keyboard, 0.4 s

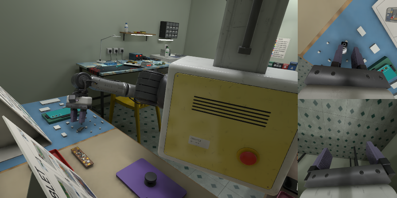R 434 583 843, 0 100 0, 92 0 -40, 94. L -280 408 720, -1 93 -36, -99 4 12, 26. Base. Camera 1310, 3 37 93, 100 -9 0

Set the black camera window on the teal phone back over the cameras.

L> d7 f3 s7 k1 q2
